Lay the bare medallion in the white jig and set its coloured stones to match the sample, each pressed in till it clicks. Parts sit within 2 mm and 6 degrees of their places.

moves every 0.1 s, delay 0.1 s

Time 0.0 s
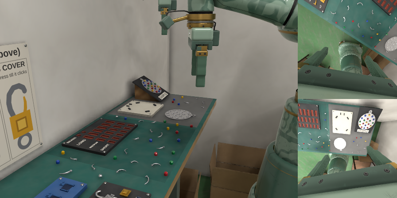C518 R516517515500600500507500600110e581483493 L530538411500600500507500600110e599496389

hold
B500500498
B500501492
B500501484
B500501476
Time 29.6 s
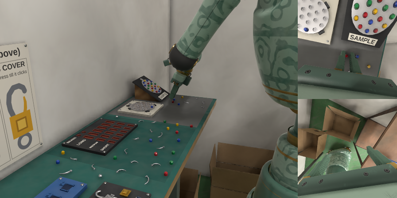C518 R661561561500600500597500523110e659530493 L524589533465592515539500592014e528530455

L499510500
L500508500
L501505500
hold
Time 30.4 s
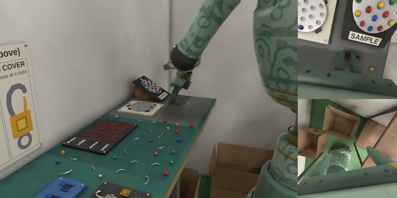C518 R661561561500600500597500523110e659530493 L524593533465592515539500592009e528530455

hold
hold
L500496500
L500489500e495497500
L495483495
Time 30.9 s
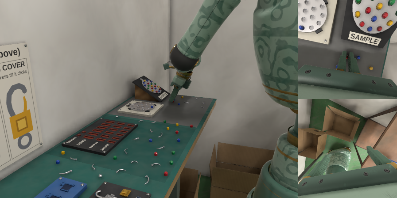C518 R661561561500600500597500523110e659530493 L524591533465592515539500592008e527530455

L488481487
L480484478
L472488470
L467492465
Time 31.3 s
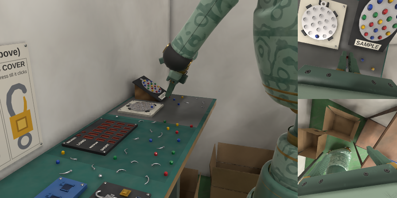C518 R661561561500600500597500523110e659530493 L516584525465592515539500592008e519528446

L465497463
L467501464
L470505467e477483470
L475506473
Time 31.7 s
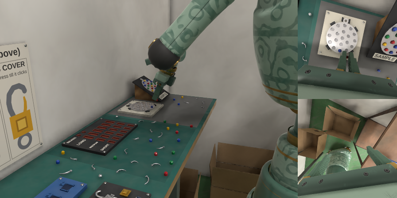C518 R661561561500600500597500523110e659530493 L502584510465592515539500592008e509523431

L481506480
L489505487
L495502494
hold
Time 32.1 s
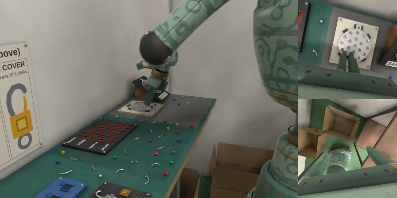C518 R661561561500600500597500523110e659530493 L496587504465592515539500592008e505519426

hold
hold
L500505500
L500510500
L500510500
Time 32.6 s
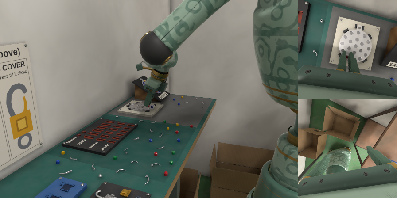C518 R661561561500600500597500523110e659530493 L496589504465592515539500592008e506520426

L500509500
L499510500
L499512501
L499507500
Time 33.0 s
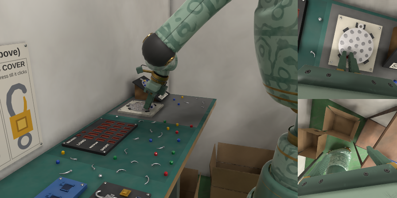C518 R662561560500600500597500523110e659530493 L496590504464592515539500592008e507521427

L500503499
L501502499
hold
hold
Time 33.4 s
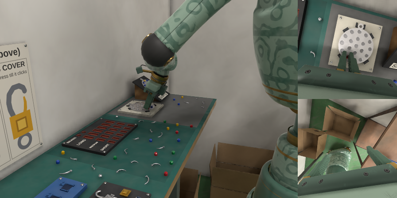C518 R662561561500600500597500523110e659530493 L496590504464592515539500592008e507521426

hold
L500501500500500499510
L500501500500500499505
hold
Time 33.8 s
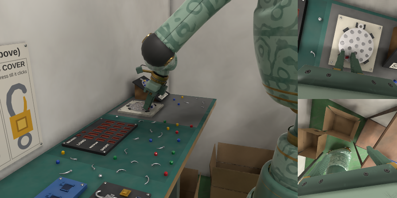C518 R662561560500600500597500523110e659530493 L496590504465592515539500592013e506521426

hold
L500500500
L500495500
L502488498
L510485490
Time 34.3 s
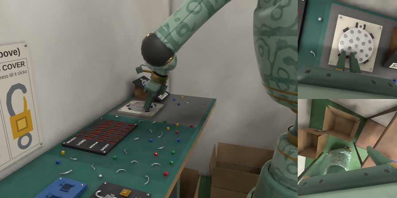C518 R661561561500600500597500523110e659530493 L496589504465593515539500592013e506520426

L520487481
L529490471
L536493465
L538496463e502498476
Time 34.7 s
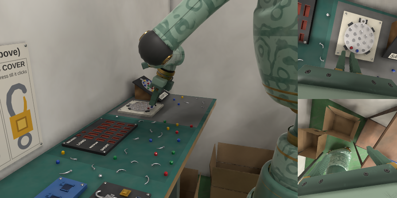C518 R661561561500600500597500523110e659530493 L506584495465592515539499592013e505518416

L539499462e504500478
L539501462e508502478
L538501463e512504478
L536506466e514506480
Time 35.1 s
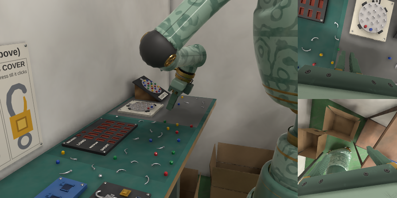C518 R661561561500600500597500523110e659530493 L522583479465592515539500592013e508519407

L531511470e514507483
L523513477e512506487
L516512485e509505492
L508507492
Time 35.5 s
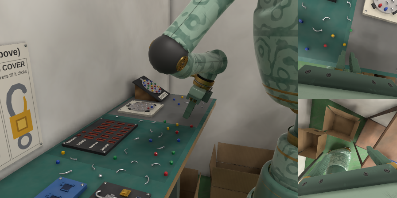C518 R661561561500600500597500523110e659530493 L534588467465592515539500592013e513521401

hold
hold
hold
L499505500500500500504
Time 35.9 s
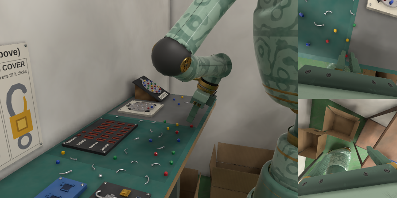C518 R661561561500600500597500523110e659530493 L535589466465592515539500592013e513521400

L499510499
L500511499
L501508499
L500504500
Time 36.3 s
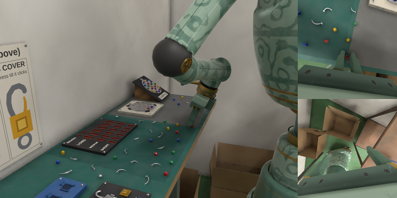C518 R661561561500600500597500523110e659530493 L535593466465592515539500592017e514522401

L500501500
hold
hold
L500500500500500500483
hold
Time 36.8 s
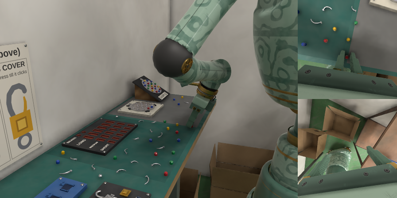C518 R661561561500600500597500523110e659530493 L535594466465592515539500592009e514522401

hold
hold
L500495500
L500488500
L497484504
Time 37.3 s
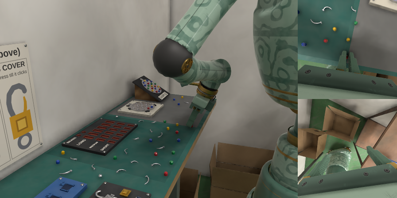C518 R661561561500600500597500523110e659530493 L535592466465593515539500592008e514522400

L491483512e493497507
L483483523e491498514
L477486532e491500520
L473491537e492501524
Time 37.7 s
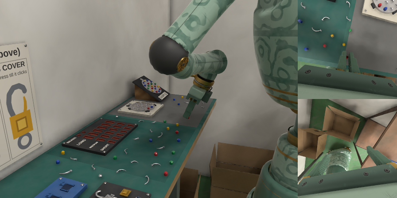C518 R661561561500600500597500523110e659530493 L530585473465593515539500592008e510521406

L472496538e494502525
L472498539e496503526
L472499539e497503527
L473500539e498502527
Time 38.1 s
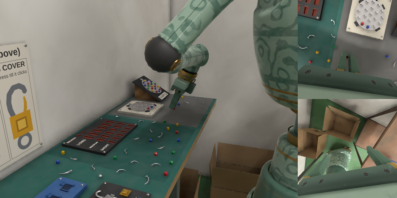C518 R661561561500600500597500523110e659530493 L518584490465593514539500592008e509522417

L473500539e499502528
L473501537e500502528
L476504534e502502527
L480505528
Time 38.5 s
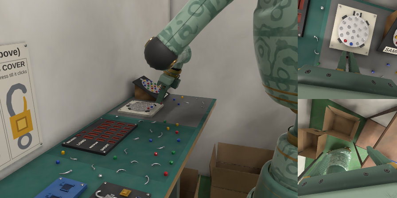C518 R661561561500600500597500523110e659530493 L506584506465593514539500592008e509523430

L485505521
L491504512
L497502505
hold
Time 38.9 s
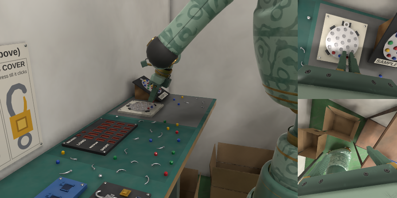C518 R661561561500600500597500523110e659530493 L500586514465593515539500592008e510524435

L500499499
hold
L500503499
L500508500
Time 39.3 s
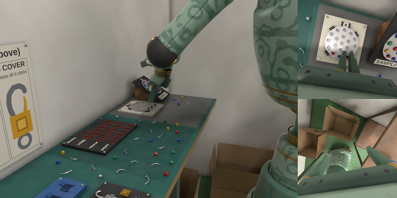C518 R661561561500600500597500523110e659530493 L500586514465593515539500592008e510524435

L500511500
L500509500
L500509500
L499511500
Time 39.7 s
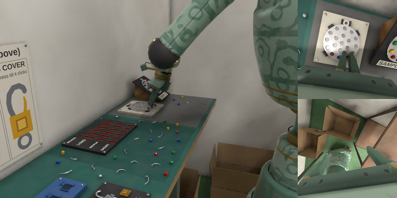C518 R661561561500600500597500523110e659530493 L500590514465592515539500592008e511525436

L499510500
L500504499
L500501499
hold
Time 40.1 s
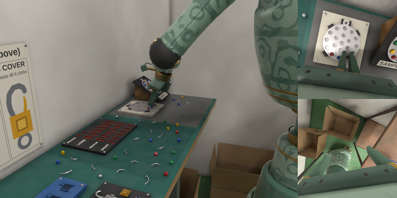C518 R661561561500600500597500523110e659530493 L500590514465592515539500592009e511525435

hold
hold
hold
L500501499500500500510
